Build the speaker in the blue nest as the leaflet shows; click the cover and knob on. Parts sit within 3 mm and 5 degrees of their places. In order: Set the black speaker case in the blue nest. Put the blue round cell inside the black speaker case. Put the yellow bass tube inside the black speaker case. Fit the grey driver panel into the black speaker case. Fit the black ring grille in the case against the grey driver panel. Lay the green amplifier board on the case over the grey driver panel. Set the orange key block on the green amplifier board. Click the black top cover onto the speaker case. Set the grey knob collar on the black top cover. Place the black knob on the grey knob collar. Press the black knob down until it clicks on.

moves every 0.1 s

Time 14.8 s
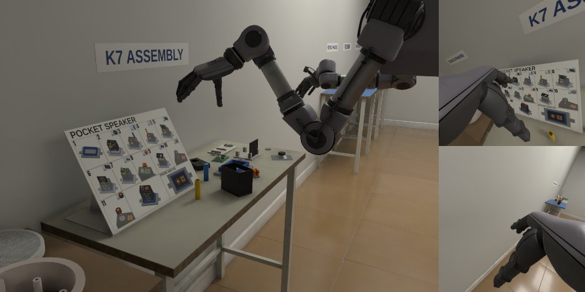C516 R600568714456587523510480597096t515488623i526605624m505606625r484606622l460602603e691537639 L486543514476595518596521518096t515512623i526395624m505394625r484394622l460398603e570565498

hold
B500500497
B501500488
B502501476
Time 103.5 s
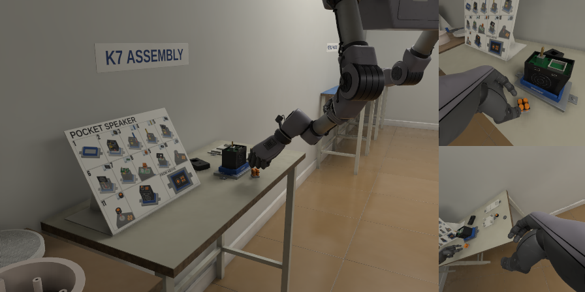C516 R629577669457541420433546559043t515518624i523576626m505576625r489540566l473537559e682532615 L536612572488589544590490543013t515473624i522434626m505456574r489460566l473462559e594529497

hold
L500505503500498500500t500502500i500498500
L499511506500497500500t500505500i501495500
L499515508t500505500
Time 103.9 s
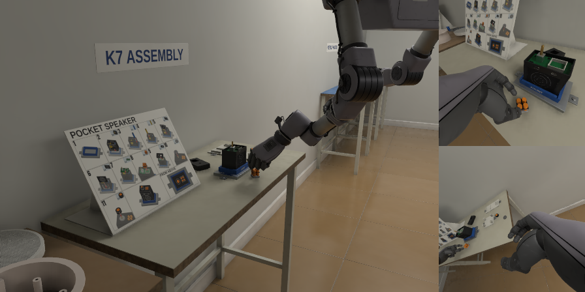C516 R629577669457541420433546559043t515518624i523576626m505576625r489540566l473537559e682532615 L536615573487589544589490545016t515475624i522432626m505456574r489460566l473462559e594530500

L498515507
L498514506
L498511506
L499507503
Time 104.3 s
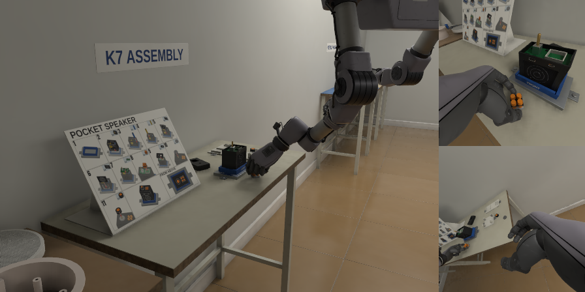C516 R629577669457541420433546559043t515518624i523576626m505576625r489540566l473537559e682532615 L535620576487589544588490546021t515478624i523429626m505456574r489460566l473462559e593533504

hold
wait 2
Lt500498500i500502500
Lt500494500i499505500
hold
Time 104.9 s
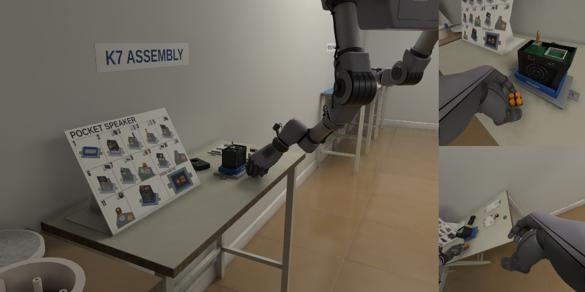C516 R629577669457541420433546559043t515518624i523576626m505576625r489540566l473537559e682532615 L535621576487589544589490546018t515476624i522431626m505456574r489460566l473462559e593533505

Lt500495500i500505500
Lt500496500i500505500
Lt500496500i500505500
Lt500496500i499506500
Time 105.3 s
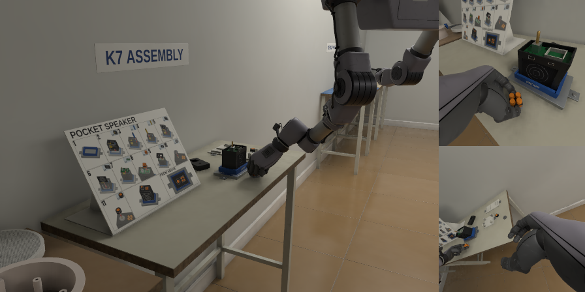C516 R629577669457541420433546559043t515518624i523576626m505576625r489540566l473537559e682532615 L535621576487589544589490546010t515471624i522436626m505456574r489460566l473462559e593533505

Li500504499
Lt501491497i499510496m500500498r500500498l500500498
Lt502484495i499515494m500500497r500500497
L500498500t503483494i499516494m500500497l500500497
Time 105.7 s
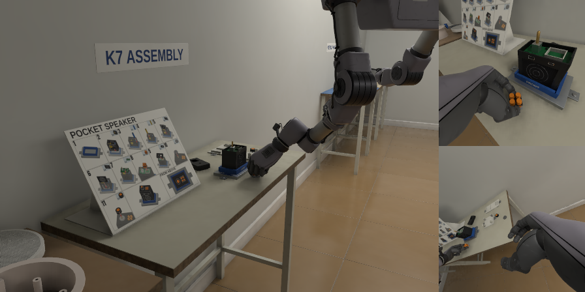C516 R629577669457541420433546559043t515518624i523576626m505576625r489540566l473537559e682532615 L535621576487589544589490546007t514470624i522439625m505456573r489460564l473462558e593533505

L500491501t503483495i499516494m500500497r500500497
L499481501499501500500t503489497i499511496m500500497r500500497l500500498
L497470503498504499500t502494499i499507498m500500497l500500498
L494462505498507499500m500500497r500500497l500500498
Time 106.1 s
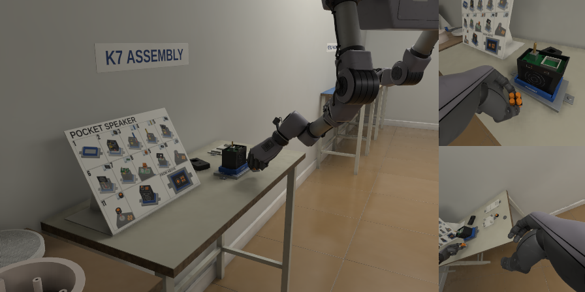C516 R630577669457541420433546559043t515518624i523576626m505576625r489540566l473537559e682532615 L534613577489590543590490543007t514469624i522438625m505456569r489460561l473462555e593532502

L488456510497512498500m500500497l500499498
L484453515495517497500m500500497r500499497l500499498
L479457520494521497500m500500497l500499498
L477464523494523496500m500499498r500499499
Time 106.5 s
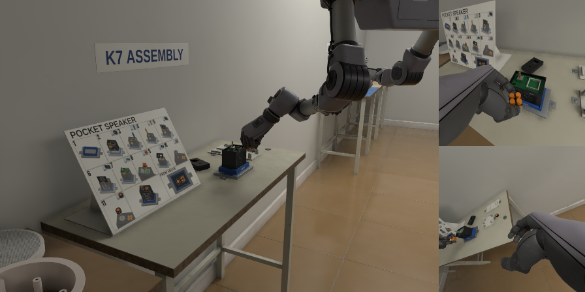C516 R629577669457541420433546559043t515518624i523576626m505576625r489540566l473537559e682532615 L529595582502592538597489523008t514470624i522438625m505456565r488459557l473461553e582528496

L476475524493525496500r500499499l500499499
L477485524493525496500
L479497522494523496500
L482506518495519497500t502491498i499508498
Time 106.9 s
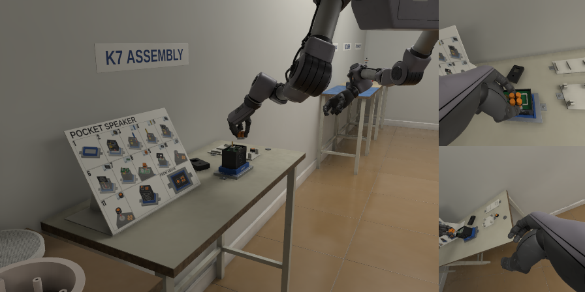C516 R629577669457541420433546559043t515518624i523576626m505576625r489540566l473537559e682532615 L519588592519595526598484489008t514470624i522438625m505455564r488458556l472460552e558524498

L488513512496514498500t502490497i499510497m500500499r500499500
L493516507497510498500t503488497i499512496
L497512503t503487496i499514495l500499499
L499504501500501500500t502489497i499512496r500500499
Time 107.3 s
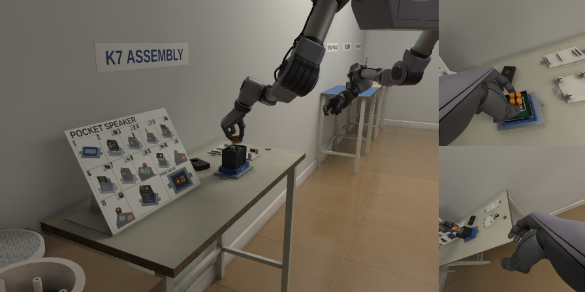C516 R629577669457541420433546559043t515518624i523576626m505576625r489540566l473537559e682532615 L516594595525595518595480475007t515469624i522438626m505455563r488457556l472460551e553525503

Lt502493498i499508497
Li499508498
Lr500500501
L501501499502499500500i499507498l500501501
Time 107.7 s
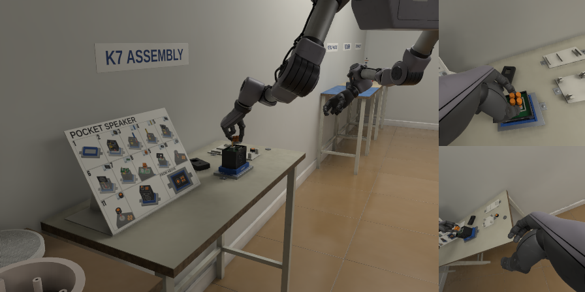C516 R629577669457541420433546559043t515518624i523576626m505576625r489540566l473537559e682532615 L516594595524595518595480475008t515470624i522438626m505455563r488457556l472459551e553525503

L501502498503499499500
L501503498503499499500
L500503499
L500505500
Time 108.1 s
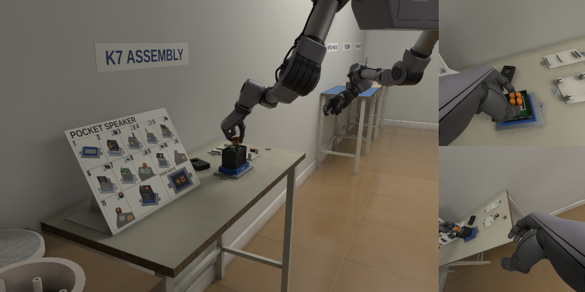C516 R629577669457541420433546559043t515518624i523576626m505576625r489540566l473537559e682532615 L516595594525594522595481476008t515470624i522438626m505455563r488457557l472460552e554525502

L500506500501500500500
L499505502
L499502503501499500500
L499501504502499501500
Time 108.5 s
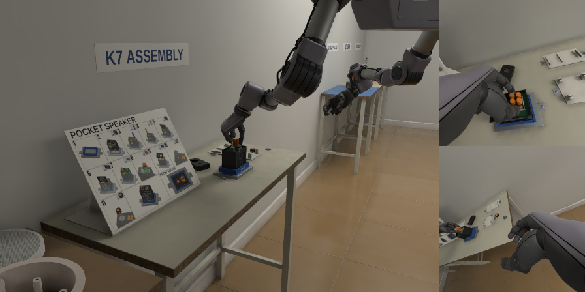C516 R629577669457541420433546559043t515518624i523576626m505576625r489540566l473537559e682532615 L516597595525594523595481476008t515470624i522438626m505455563r488457557l472460552e555526503

L499501502502500501500
L500501500505500501500
L501502498508500502500
L501503497510499503500
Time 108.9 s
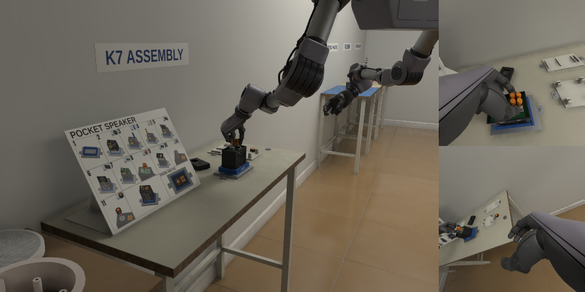C516 R629577669457541420433546559043t515518624i523576626m505576625r489540566l473537559e682532615 L516597596523593530596485475008t515470624i522438626m505455563r488457557l472460552e556525501

L501503497510499503500
L501502497510499503500
L501502497509499503500
L501503497506500502500
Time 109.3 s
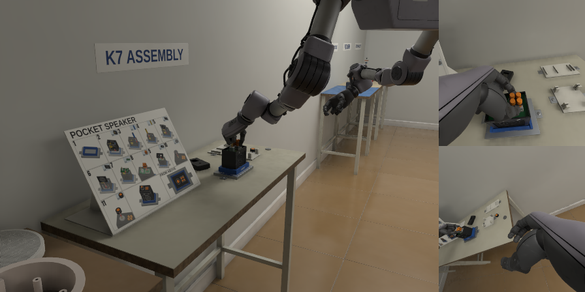C516 R629577669457541420433546559043t515518624i523576626m505576625r489540566l473537559e682532615 L516598595518589543596492475008t515470624i522438626m505455563r488457557l472460552e559524497

L501503497
L501502498t502491498i499509497
Lt502489497i499511496r500500499
Lt502487497i499513496l500499499
